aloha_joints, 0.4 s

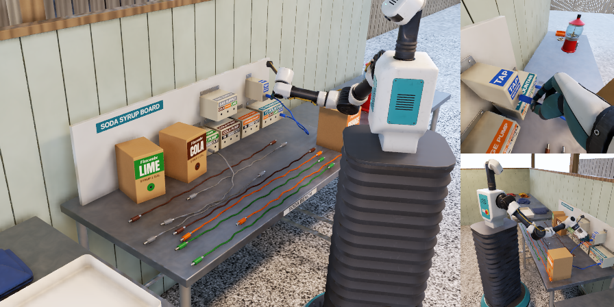R joints 17 43 76 -6 -82 124, 444 -677 203, 49 -29 -82, -52 -86 0, 0, tips 14 36 124, 16 56 125, 6 44 67, -10 40 59, -21 40 54. Torso joints 432. Base. Camera 307 1679 1053, 13 -89 -44, -99 -15 1
[0.289, 0.758, 1.326, -0.100, -1.435, 2.168, 0.00, 0.014, 0.036, 0.124, 0.016, 0.056, 0.125, 0.006, 0.044, 0.067, -0.010, 0.040, 0.059, -0.021, 0.040, 0.054, 0.432, 0.000, 0.000, 0.000]

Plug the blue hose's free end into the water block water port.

[0.331, 0.740, 1.283, -0.121, -1.419, 2.146, 0.00, 0.017, 0.050, 0.119, 0.019, 0.041, 0.120, 0.006, 0.044, 0.064, -0.010, 0.041, 0.057, -0.021, 0.040, 0.052, 0.433, 0.000, 0.000, 0.000]
